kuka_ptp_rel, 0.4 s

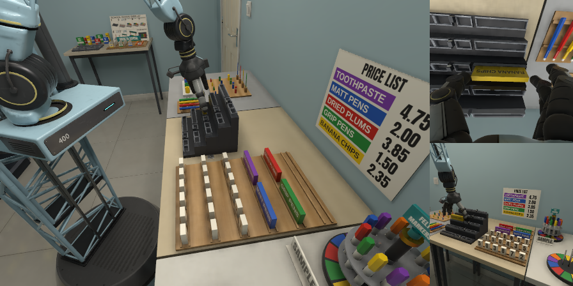R joints -35 20 10 129 -17 20 -55, 461 365 141, 19 12 -98, -42 91 3, 129, tips 0 -79 176, 30 99 174, 0 73 178, -30 99 174. Torso joints 545. Base. Camera 748 -404 525, -23 76 -61, 96 27 -3

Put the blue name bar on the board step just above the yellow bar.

PTP_REL {A1 3.58, A2 -2.71, A3 2.29, A4 -0.13, A5 2.23, A6 2.74, A7 -3.63}
GRIP(134.2)
SET_thumb({thumb_x 0.0, thumb_y 0.7, thumb_z 0.9})
SET_index({index_x 0.0, index_y 14.0, index_z -10.0})
SET_ring({ring_x 0.0, ring_y 13.8, ring_z -9.4})
